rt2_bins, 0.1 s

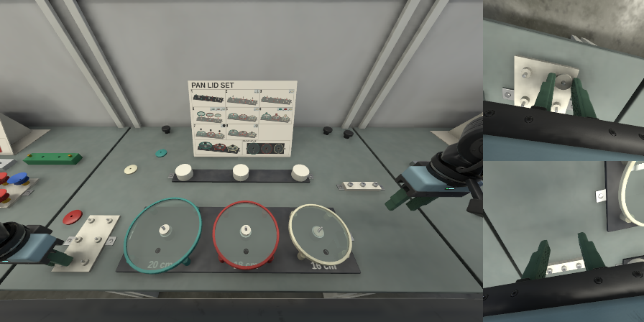R 382 -406 126, 0 0 -100, 1 100 0, 44. L 283 462 27, 0 0 -100, 1 100 0, 25. Base. Head 0 46. Camera 180 0 495, 70 0 -72, 0 -100 0

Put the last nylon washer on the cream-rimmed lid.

0 128 128 128 128 128 128 152 128 128 128 128 128 128 255 128 128 128 128 128
